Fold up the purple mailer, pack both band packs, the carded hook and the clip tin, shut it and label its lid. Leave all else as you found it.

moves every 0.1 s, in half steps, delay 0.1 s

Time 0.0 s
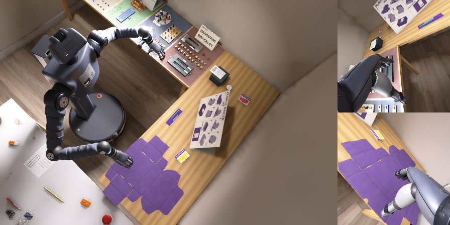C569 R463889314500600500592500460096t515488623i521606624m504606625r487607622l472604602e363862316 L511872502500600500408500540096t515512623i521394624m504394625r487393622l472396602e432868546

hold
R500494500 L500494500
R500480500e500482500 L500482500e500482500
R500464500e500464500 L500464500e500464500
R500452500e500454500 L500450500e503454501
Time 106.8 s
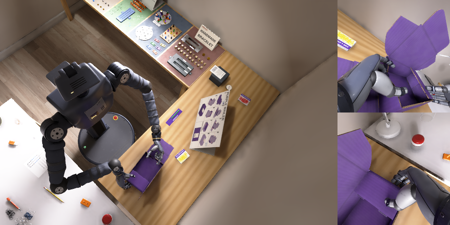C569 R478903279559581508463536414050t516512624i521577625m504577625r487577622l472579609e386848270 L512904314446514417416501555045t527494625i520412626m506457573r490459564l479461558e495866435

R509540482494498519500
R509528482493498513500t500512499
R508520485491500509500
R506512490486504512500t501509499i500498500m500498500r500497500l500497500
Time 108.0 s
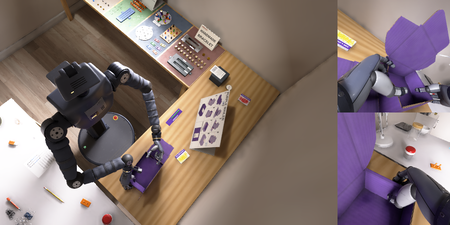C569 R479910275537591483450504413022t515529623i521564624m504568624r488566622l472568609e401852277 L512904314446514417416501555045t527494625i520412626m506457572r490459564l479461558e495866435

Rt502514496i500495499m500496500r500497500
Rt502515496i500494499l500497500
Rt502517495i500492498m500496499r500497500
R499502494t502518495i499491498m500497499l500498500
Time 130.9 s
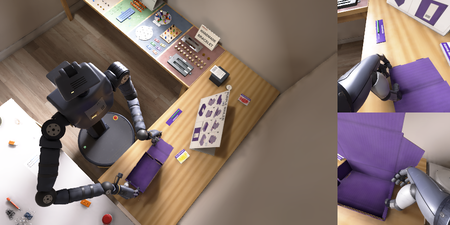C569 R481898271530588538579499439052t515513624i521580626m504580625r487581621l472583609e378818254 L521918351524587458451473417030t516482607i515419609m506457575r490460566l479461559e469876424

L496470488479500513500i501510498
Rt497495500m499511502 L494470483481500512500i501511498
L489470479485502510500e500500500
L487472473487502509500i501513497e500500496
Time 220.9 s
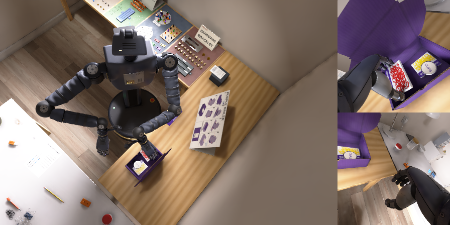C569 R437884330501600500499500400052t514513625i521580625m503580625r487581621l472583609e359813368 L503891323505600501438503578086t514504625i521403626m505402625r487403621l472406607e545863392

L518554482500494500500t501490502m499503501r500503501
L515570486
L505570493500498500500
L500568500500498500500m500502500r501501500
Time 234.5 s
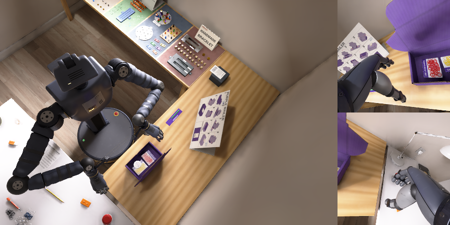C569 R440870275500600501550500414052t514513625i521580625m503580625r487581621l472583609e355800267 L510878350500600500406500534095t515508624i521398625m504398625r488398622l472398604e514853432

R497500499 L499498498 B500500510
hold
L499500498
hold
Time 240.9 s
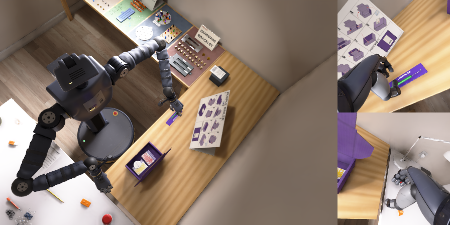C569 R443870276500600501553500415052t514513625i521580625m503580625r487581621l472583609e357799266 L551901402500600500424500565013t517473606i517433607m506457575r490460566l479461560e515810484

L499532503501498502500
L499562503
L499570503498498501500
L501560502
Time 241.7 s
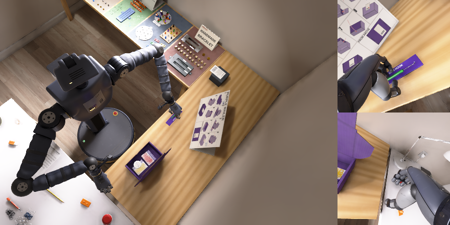C569 R443870276500600501553500415052t514513625i521580625m503580625r487581621l472583609e357799266 L551920403499600500423500564012t517472606i517434607m506457574r491460566l479461559e512825481

L500514500i500500501l499500500
L498508501t500501501m500500501l500500501
Lm500500501l501500500
Lt501497500i500501502
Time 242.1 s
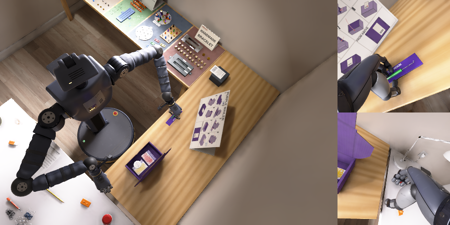C569 R443870276501600501553500415052t514513625i521580625m503580625r487581621l472583609e357799266 L551921402500600499423501564011t517472607i518436606m506457574r490460566l478461560e511826480

Lt501497499i500500501m500500499r500500499
L496508502t500495498i500503500m500500497r500500497l500500498
Lt500494497i500504499l501500497
Lm500500497r500500497
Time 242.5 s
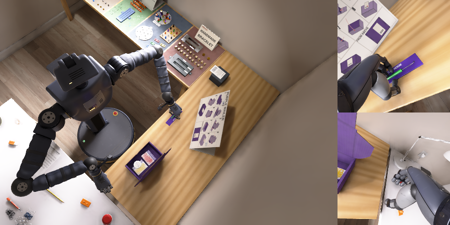C569 R443870276500600501553500415052t514513625i521580625m503580625r487581621l472583609e357799266 L551921402500600499423501564008t517470606i518437605m506457572r490460564l479461558e511826480

Lt501494498m500500497r500500497l501499497
Li500503500m500500497
Lm500500497r500500497l500500498
Lt501494498m500500497r500499497l500500498
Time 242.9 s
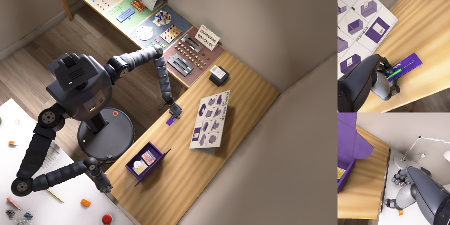C569 R443870276500600501553500415052t514513625i521580625m503580625r487581621l472583609e357799266 L551921403500600499423500564005t517468606i518439605m506457568r490460561l479460555e511826480

hold
Li500503500m500500497r500499497l500499498
hold
hold
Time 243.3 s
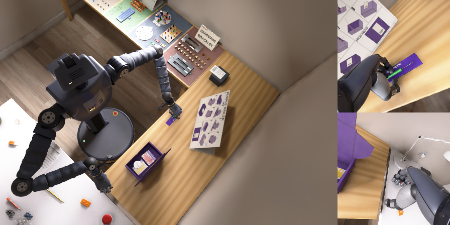C569 R443870276500600501553500415052t514513625i521580625m503580625r487581621l472583609e357799266 L551921402500600499423500564005t518468606i518439605m506457565r490459557l478460552e511826480

Lt500494497i500504500m500499498r500499499l500499499
hold
L499504503
L499500503m500499499r500499499l500499499
L499492503
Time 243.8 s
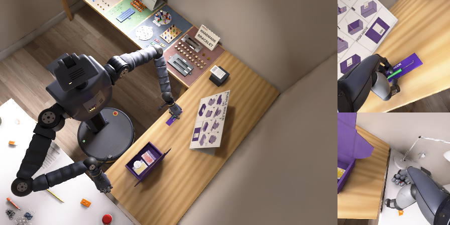C569 R443870276500600501553500415052t514513625i521580625m503580625r487581621l472583609e357799266 L551921402500600499423500564005t518468606i518439606m506456563r490458557l478458551e511826480

L499482503
L500470500t500494497i501505498r500499499
L500458500
L500436500
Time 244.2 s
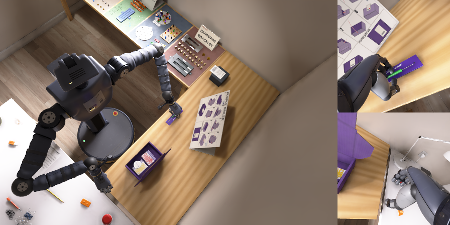C569 R443870276500600501553500415052t514513625i521580625m503580625r487581621l472583609e357799266 L551915403500600500423500564005t517467606i518439606m506455562r490457556l478458551e512821482

L502416499
L502406499
L500412500
L498446501
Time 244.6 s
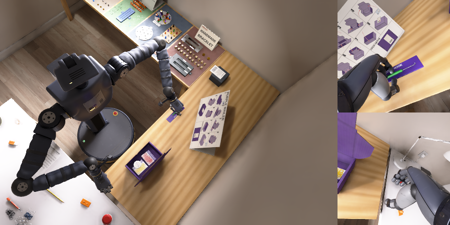C569 R443870276500600501553500415052t514513625i521580625m503580625r487581621l472583609e357799266 L551897403500600500423500564005t517467606i518439606m506455562r490457555l478458551e515806485

hold
L500500500
hold
hold
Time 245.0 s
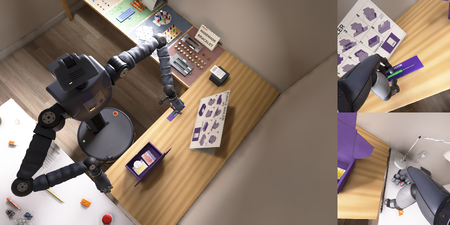C569 R443870276500600501553500415052t514513625i521580625m503580625r487581621l472583609e357799266 L551895403500600500423500564005t517467606i518439606m506455562r490457555l478458551e515804485

hold
L484482463
L467466429
L459462413
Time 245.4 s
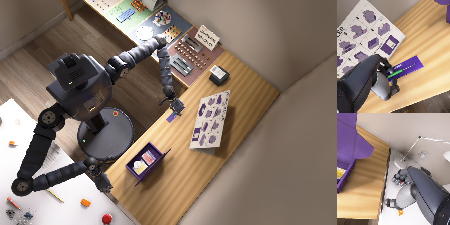C569 R443870276500600500553500415052t514513625i521580625m503580625r487581621l472583609e357799266 L548891395499600500423500564005t517467606i518439606m506455562r490457555l478458551e515809483

L457468414e511574463
L454472413e513578451
L452476414
L450480413
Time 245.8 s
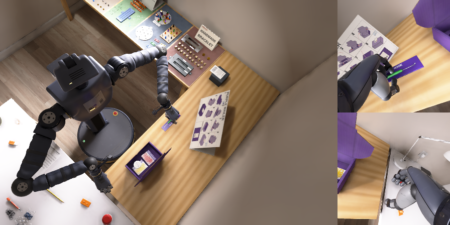C569 R443870276500600501553500415052t514513625i521580625m503580625r487581621l472583609e357800266 L538885377500600500423500564005t517467606i518439606m506455562r490457555l478458551e518826473

L450482413
L448486414
L448490414
L448494414500498500500
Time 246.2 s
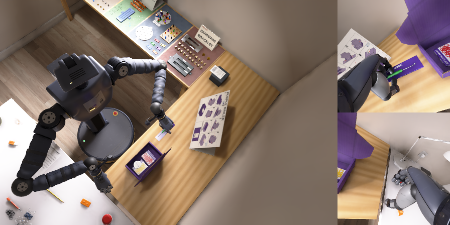C569 R443870276500600500552500415052t514513625i521580625m503580625r487581621l472583609e357800266 L527882358499600500423500564005t517467606i518439606m506455562r490457555l478458551e518842455

L448496414t502494498i501506498e494548398
L446500415
L446504415
L446510415
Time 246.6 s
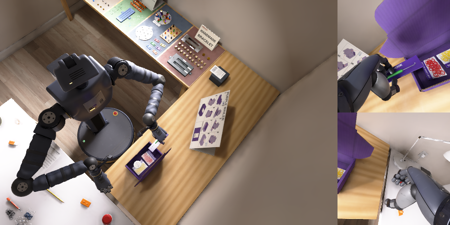C569 R443870275500600500553500415052t514513625i521580625m503580625r487581621l472583609e357800266 L516882340499600500423500563005t517468607i519440607m506455562r490457555l478458551e516852433

L449516416
L450524418e469518412
L451530420e468514418
L455540420e462514425
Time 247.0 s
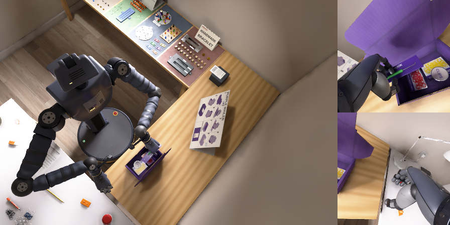C569 R443870275500600500553500415052t514513625i521580625m503580625r487581621l472583609e357799266 L505887322499600500423499563005t517468607i519440607m506455562r490457555l478458551e509856414

L461552428e461514437
L480564452
L498574479
L509580491
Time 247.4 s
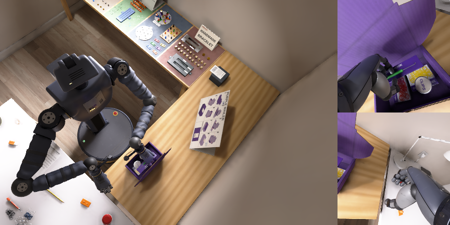C569 R443871275500600501552500415052t514513625i521580625m503580625r487581621l472583609e357800266 L500900311500600500423499563005t517468607i519440607m506455562r490457555l478458551e502859405

L511580495
L507570496
L504556498t501495498i501504498
L502534499t500498499i500501499e495502498
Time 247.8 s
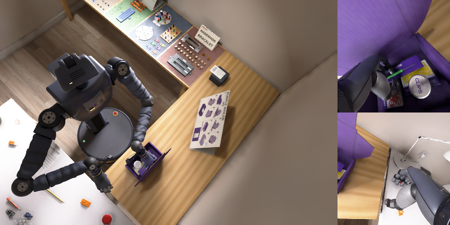C569 R443870275500600501553500415052t514513625i521580625m503580625r487581621l472583609e357800266 L502915310499600500423499563005t517468607i519440607m506455562r490457555l478458551e498862405

L500516500t500501500i500499500e501498497
Lt500503500i500498500
Lt500504501i500497500
Lt500504500i500497500
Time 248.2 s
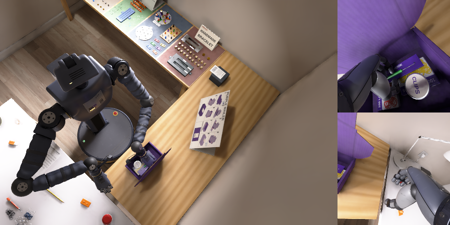C569 R443870276500600501552500415052t514513625i521580625m503580625r487581621l472583609e357800266 L502917310500600500423500563009t517470607i519438607m506455562r490457555l478458551e498862405

Lt500502499i499497500m500501505r500502504l501502503
Li499497501
Lr500501504
Ll500500501
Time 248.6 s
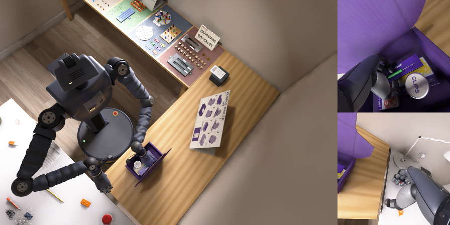C569 R443870276500600501553500415052t514513625i521580625m503580625r487581621l472583609e357800266 L502917310500600500423500563012t518472606i518435608m506456567r490459560l478460554e498862405

Ll500500501
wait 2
L501496502
L499478503
L497454504
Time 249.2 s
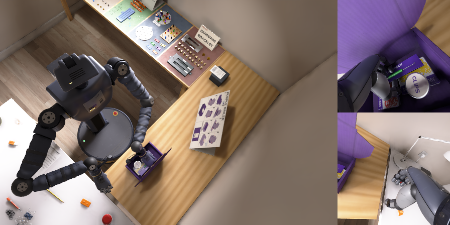C569 R443870275500600501553500415052t514513625i521580625m503580625r487581621l472583609e357800266 L502915310500600500423500563012t518472606i518435608m506456567r490459560l478460554e499862406

L494430505m500500503r500500502l500500502
L491416509m500501505
L494410514m500500505r500500503e522484500
L496414524500498500500t500501500i500498500m500500504l500500502e525484505
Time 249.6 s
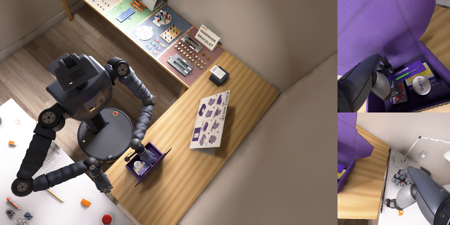C569 R443870275500600501553500415052t514513625i521580625m503580625r487581621l472583609e357800266 L501898312500600499423500563012t518472606i518435608m506457572r490459562l478460556e502859406

L506428548496494502500r500500502e527490531
L515444571492488502500t500502500r500500502
L518460572484480504500l501500501
L520472562478472505500i499498500r500501501
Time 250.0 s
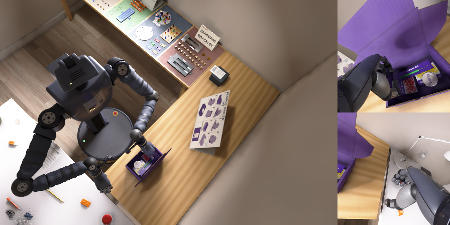C569 R443870276500600501553500415052t514513625i521580625m503580625r487581621l472583609e357800266 L503885324499600492417503556015t518474606i518433608m506456574r490459565l478460558e507859416

L519482555477470503500r500501501
L519484551477470503500t499501500l500501501
L522486552477470503500i500499500
L524488553477470503500t500502500i500499500e492502564
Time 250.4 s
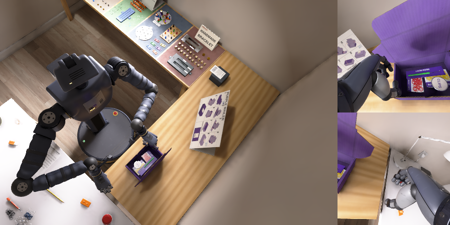C569 R443870275500600501553500415052t514513625i521580625m503580625r487581621l472583609e357800266 L507881335500597474407510535017t517475606i517431608m506456574r490460566l479461559e505861431

L526490552477470503500t500502500i500499500e492500564
L526492552475470504500t500502500i500498500e488500564
L528496551475470504500
L528496551477470503500t500501500i500498500
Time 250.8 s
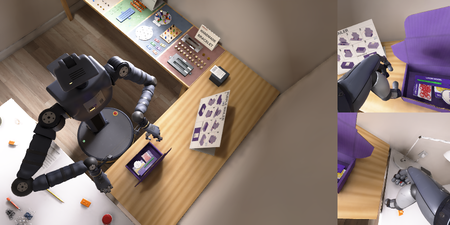C569 R443871276500600501553500415052t514513625i521580625m503580625r487581621l472583609e357800266 L513879345506590458401512512020t517477606i517429608m506456574r490460566l478461559e502861445

L528498551477470503500
L530500550475470504500t500502500
L531502547475470504500e481488556
L531504547477470503500i499499500e481488552
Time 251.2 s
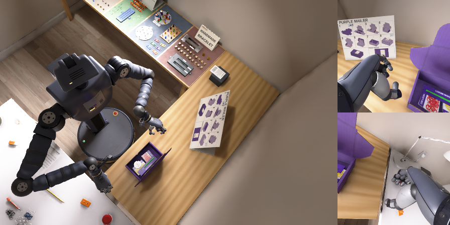C569 R443870276500600501553500415052t514513625i521580625m503580625r487581621l472583609e357799266 L520879355514582444401509488022t517479606i517428608m506456574r490460566l478461559e497860457

L531506547477470503500e478490549
L532506546477470503500t499501500i499498500e476492546
L532506546475470504500i500498500e475492539
L530508543477472503500e475494535
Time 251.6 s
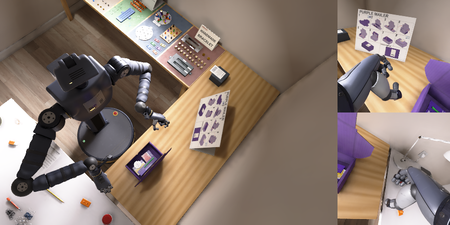C569 R443870276500600501553500415052t514513625i521580625m503580625r487581621l472583609e357799266 L527879365526571435406502465024t516480606i516426608m506456574r490460566l478461559e493858467

L520506526487482500500t500501500
L507502510
L500500500
L499500498500500500500
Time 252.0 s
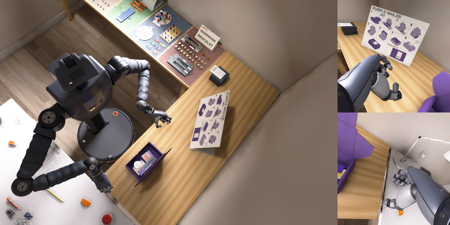C569 R443870276500600501553500415052t514513625i521580625m503580625r487581621l472583609e357800266 L530880368531567433409500458025t516481606i516425608m506456574r490460566l478461559e490857470

hold
Lt500501504i500497506m500500505r500500501
Lt501509513i500487514m499497521r499501514l501502505
Lt502520517i502476516m498475543r498490540l501499526
